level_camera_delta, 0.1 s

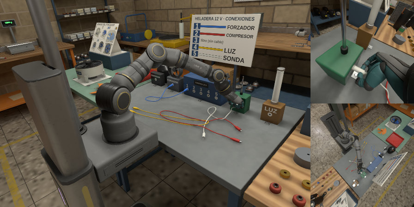R 367 537 935, 18 89 42, 65 21 -73, 2, tips 14 28 91, 15 47 92, 6 37 52. Base. Camera 573, -4 46 89, 100 9 0

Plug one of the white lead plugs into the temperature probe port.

R499500500500500500502t500499499i500502499m500500500 B500500500
